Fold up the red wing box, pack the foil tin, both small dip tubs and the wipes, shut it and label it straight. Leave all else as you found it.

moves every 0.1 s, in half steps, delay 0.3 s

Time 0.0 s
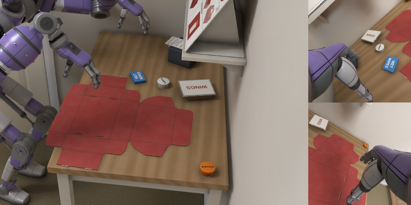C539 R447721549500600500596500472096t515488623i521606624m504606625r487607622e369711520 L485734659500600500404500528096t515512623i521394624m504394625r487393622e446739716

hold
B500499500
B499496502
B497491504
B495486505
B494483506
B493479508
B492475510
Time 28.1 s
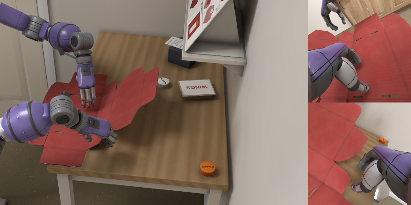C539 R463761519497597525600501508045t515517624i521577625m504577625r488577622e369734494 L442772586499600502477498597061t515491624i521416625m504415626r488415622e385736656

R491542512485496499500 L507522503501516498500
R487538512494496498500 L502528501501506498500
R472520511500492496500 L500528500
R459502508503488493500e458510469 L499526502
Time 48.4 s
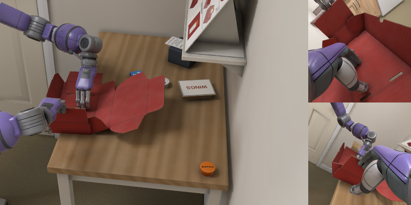C539 R425745522506594535514465592061t515509625i521586625m504584626r487585622e352725473 L441776588501600500512500599058t515489624i520416625m504417625r488415622e387735653

R513480580475492503500e554478531
R513502601480494501500
R512524603487494501500
R512540592491496501500
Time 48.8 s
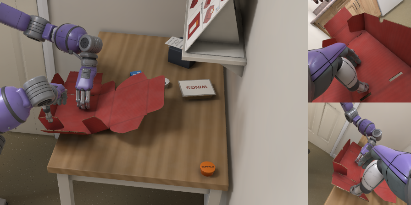C539 R427733524501599512508488599060t515509625i521585626m504584626r487585622e363715476 L441776588501600500512500599058t515490624i520416625m504417625r488415622e387735653

R513556578496498499500
R511566568498498499500
R508556552
R507540537
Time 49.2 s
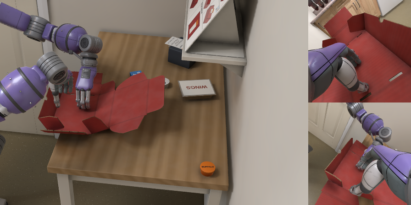C539 R429737544500600500504500600060t515509625i521585626m504584626r487585622e374716486 L441776588501600500512500599058t515489624i520416625m504417625r488415622e387735653

R506522519
hold
R502502501
hold
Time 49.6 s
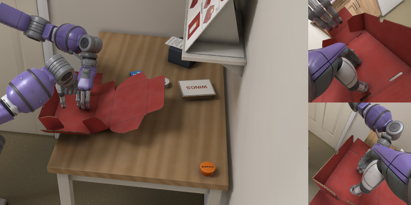C539 R430748556500600499503501600060t515509625i521585626m504584626r487585622e376722493 L441776588501600500512500599058t515489624i520416625m504417625r488415622e387735653

R503506499 L495522507i501500500
R503530499 L496502511t500503500i501498500m500497500r500497500
R502556501 L495476519t500508501i501493501m500493501r500493500
R499570502 L492454533498494499500t500510500i500491500m500491500r500491500
R498576499 L484444549494484500500t500508500i500493500r500493500e479488562
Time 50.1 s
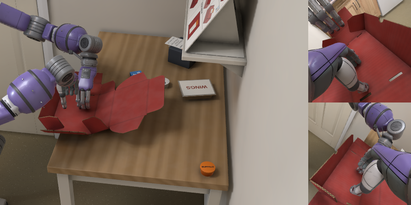C539 R431750557500600499503501600060t515509625i521585626m504584626r487585622e376723493 L441776588501600500512500599058t515489624i520416625m504416625r488415622e387735653

R500572500 L472460569491476501500
R500564500 L468474580490470498500
R500552500 L463482587487468500500
R500536500 L463482587487468500500
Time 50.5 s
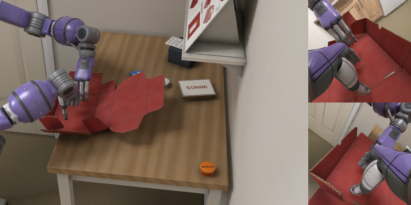C539 R431764557500600499503501600060t515509625i521585626m504584626r487585622e373729494 L438767595501600499507501600077t515499625i521407625m504407625r488406622e385733661

R500530500e496506500 L462484584487468500500
R500528500e496504499 L457486584487468500500
R499530497 L450496575486470497500
Ri500501500 L445506561482474496500e394434577
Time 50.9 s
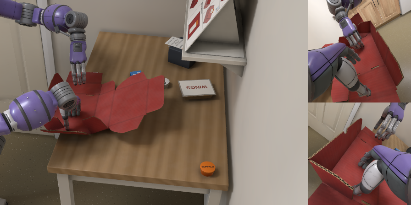C539 R431775557500600499503501600060t515509625i521585626m504584625r487585622e371733496 L431762613504600491483510598080t515501625i521406625m504406625r488405622e369733681

Rm499503500 L446514542484480496500e410424562
Ri500502500 L453518523487488495500
L456520515488490493500
Rt499502500m500503501 L452522514487490495500e424500508
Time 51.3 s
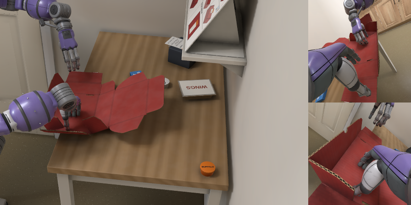C539 R431775558501600500503500600059t515508624i521583625m504582625r487585622e371732496 L419760629510598481462522590080t515501625i521406625m504406625r488405622e346722699

Ri500502501 L442526517485488494500e388562479
L429532523482484491500e356580456
Ri499503501m500503501 L435534518483480489500
L449534504483478489500
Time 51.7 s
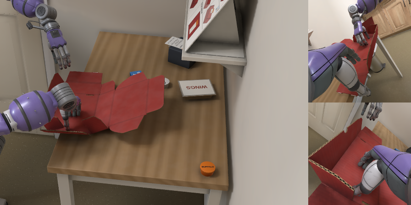C539 R431775558501600500503500600060t516509624i521583625m504584625r487585622e372732496 L409764632517595472456532583080t515501625i521406625m504406625r488405622e331714705

Rt498502500i499503500 L467536490482478487500
L486536475484476485500
L497534467484474485500
L503532463484476485500
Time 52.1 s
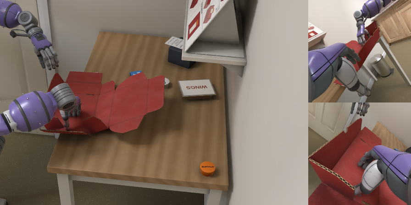C539 R431775557501600501503499600060t516509624i521584626m504584625r487585622e371732496 L395770635530588463448548571080t515501625i521406625m504406625r488405622e302729693

Rm500503501 L507534460485474484500
L507534458485474484500
Ri499503500 L518530458487480489500
L530524460494490493500
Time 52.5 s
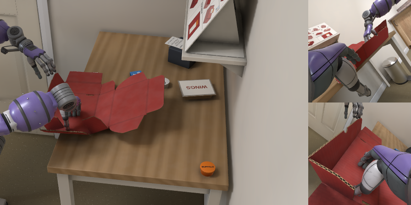C539 R431775557501600500503500600060t515509624i521584625m504584625r487585622e371732496 L394777628547578460443562553080t515501625i521406625m504406625r488405622e289741675

L546512479498498499500
L556498498501502503500
Rt498502501m500502502 L561488504505506508500e572500581
Ri499503501 L560482499508508512500e586486601
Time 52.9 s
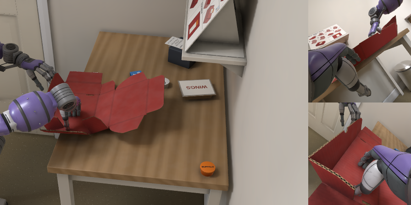C539 R431775557501600500503500600060t515509624i521584625m504585625r487585622e371732496 L398783619560570461442572539080t515501625i521406625m504406625r488405622e286751655

L551476496510508514500e582482582
L544472491513508518500m500498500
Rt498500500m500502501 L537472482516506521500
Rt499505500i500498500m500499500 L533472470519506524500
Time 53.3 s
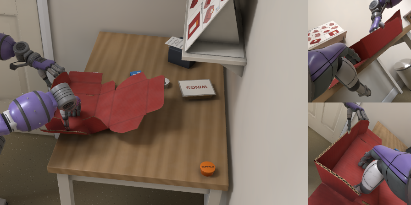C539 R431775558501600500503500600060t515509625i521584625m504584625r487585622e371732496 L410781619555574461440567544080t515501625i521406625m504407625r488405622e301752670

Rt500510499i500494499m500497499 L523478457520506527500i500497500
Rt500515498i500492499m500496499 L509490448519508524500
Rt500514499 L498498444516508519500i500497500
Rt500511499i500495500m500499500 L486506446515510516500
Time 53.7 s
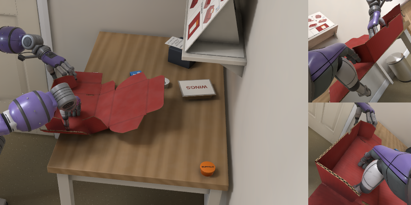C539 R431775558501600500503500600060t515509625i521584626m504584625r487585622e371732496 L417775615541585468434552555079t515501625i521408626m504405625r488405622e315755671

Rt500506500i500496500m500502500 L479510454514510514500m500501500
Rt500502500i500497500 L477512466512506513500
Rt500500501i500498501 L486506482507502509500i500500499
Rt500499501i500499501m500502501 L503490499500500500500
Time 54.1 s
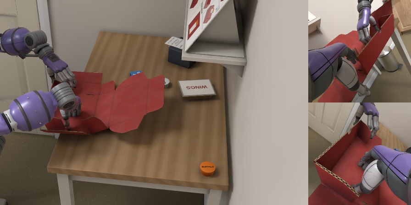C539 R431775558501600500503500600053t515513624i521583625m504580625r487585622e372732496 L416774604525594478431534564081t515501625i521405626m504405625r488405622e327760664

Rt500498501 L519474512494498493500
L531462520489498489500i501500500
Rt500497500 L531452520492502493500
L523448517502510501500i500501501
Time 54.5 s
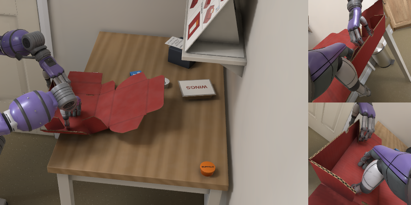C539 R431775558501600500503500600054t516514624i521583625m504582625r487585622e372732496 L413774600520596482431527567081t515501625i521405625m504406625r488405622e330761662

Rm500502500 L516448508508518507500
Ri500501500 L509450504513522511500e581472518
L506456502515522512500
L506460502513520511500
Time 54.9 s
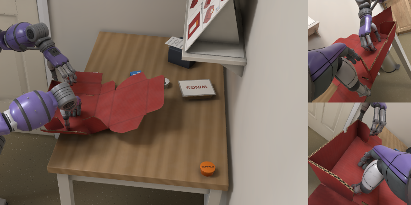C539 R431775558501600500503500600054t516514624i521583625m504582625r487585622e372732496 L418764604523595478434532568081t515501625i521405625m504406625r488405622e336758667

L504470501509516510500
hold
hold
hold
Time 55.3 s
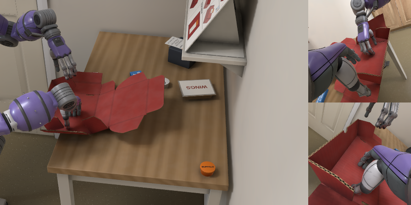C539 R431775558501600500503500600055t516514624i521583625m504583625r487585622e372732496 L419754605512598485444520580080t515501625i521406626m504406625r488405622e353752670

Rt499497500 L504500500
L514502503500494500500t500497500i500504500m500505501r500505500
L534504513503482503500t500491500i500509500m500511501r500510500
L550504521504472506500t500490500i500511500m500512500r500512500
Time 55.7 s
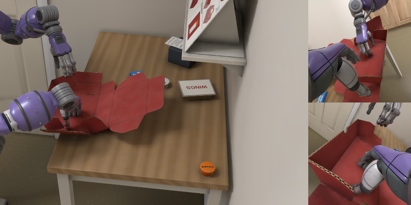C539 R431775558501600500503500600055t516514624i521583625m504583625r487585622e372732496 L419752605510599486446517583080t515501625i521406626m504406625r488405622e356750671

L559504524504468506500t500490500i500510500m500512500r500512500
L563506526504466506500t500491500i500509500m500505500r500505500
L563508526504466506500t500493500i500504500m500504500r500504500
L565508525504466506500t500498500i500503500
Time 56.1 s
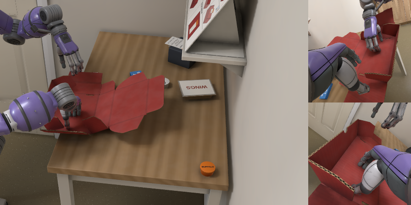C539 R431775558501600501503499600055t516513624i521583625m504583625r487585622e371732496 L426753609509599489434514574060t515492625i521416626m504418626r488416622e359750670

L567510525504466506500t500501500
L574512526504466506500t501495499i500505499m500502499
L581516524504468506500t500499500i500501500m500500499
L581518524504470506500t500499500m500499500
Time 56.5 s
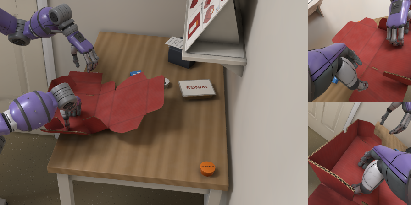C539 R431775558501600501503499600055t516513624i521583625m504583625r487585622e371732496 L440754615506600494417508555047t515485625i521422626m504423626r488422622e365748666

L579522523505470504500
L565530516506476502500
L538544501504488501500
L520554493502494501500
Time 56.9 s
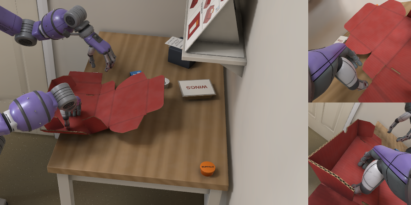C539 R431775558501600501503499600055t516513624i521583625m504583625r487585622e371732496 L457757621501600498406502533045t515484625i521424626m504423625r488422622e374745661

L511558489
L499548491499502497500
L481524493498508495500
L467502496497512490500
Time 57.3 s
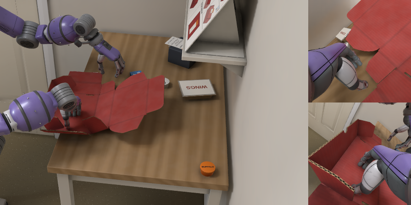C539 R431775558501600501503499600055t516513624i521583625m504583625r487585622e371732496 L464767621500600500403500524045t515484625i521424626m504423625r488422622e377744656

L460490498496516488500
L454484498494522487500
L451482494494528487500i501502499
L454484485494530487500i502503499
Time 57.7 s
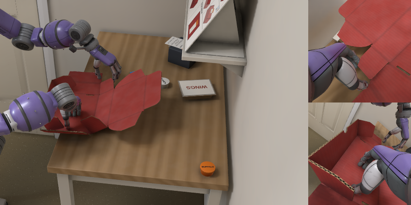C539 R431775558501600501503499600055t516513623i521583625m504583625r487585622e371732496 L459770620505600498405506530046t515484625i520422626m504423625r488422622e372748657

L461484473493532489500
L472488462495532492500i501501500
L489494455494526493500
L506498451494522493500e512506481
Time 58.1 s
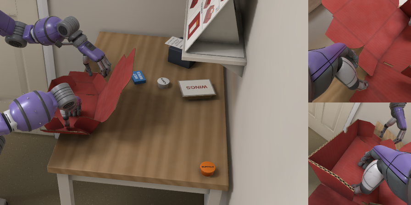C539 R431775558501600501503499600055t515513623i521583625m504583625r487585622e371732496 L449766618516598492414518548046t515484625i521423625m504423625r488422622e362750666

L518500453494518493500
L524502453494514493500
L525510456496510494500i500499501
L522518459497508497500
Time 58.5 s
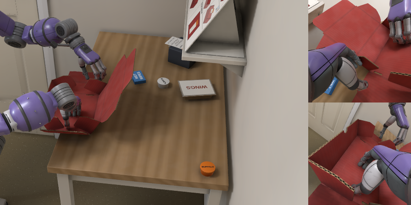C539 R431775558501600501503499600055t515513623i521583625m504583625r487585622e371732496 L448764608519597484426525562045t515484625i521425625m504423625r488422622e362751665

L520526465i500498501
L521530467
L519530473
L512514481500502500500
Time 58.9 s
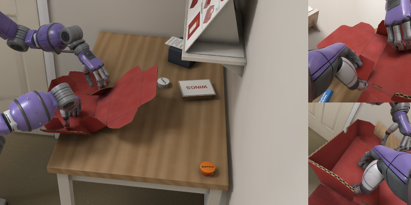C539 R431775558501600501503499600055t515513623i521583625m504583625r487585622e371732496 L452766598521596480432529567045t515484625i521425626m504423625r488422622e366751660

L504480491503508499500
L496452500506512500500i500500499
L494440504507516503500
L494440504507518503500
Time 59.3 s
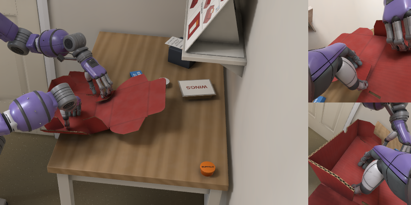C539 R431775558501600501503499600055t515513623i521583625m504583625r487585622e371732496 L455770593521596480433529568046t515484625i521423626m504423625r488422622e368752655

L495446507510520502500
L499460508512524502500
L507476511514528503500
L508492514514530503500
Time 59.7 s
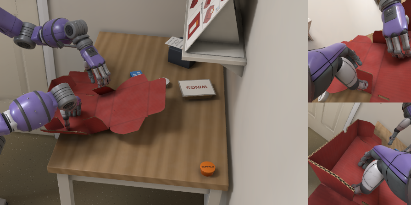C539 R431775558501600501503499600055t515513623i521583625m504583625r487585622e371732496 L453757594518597483441524577046t515484625i521423625m504423625r488422622e374746657

L510498514514532503500
L510500514514532503500
L510500514516532504500
L508500514516530504500
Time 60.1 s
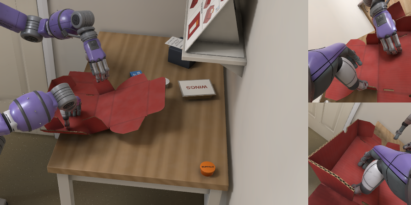C539 R431775558501600501503499600055t515513623i521583625m504583625r487585622e371732496 L453752597513599490459515590046t515484625i521423625m504423625r488422622e382739659

L508500512514528503500
L507500509510522502500
L505500504504512501500
hold
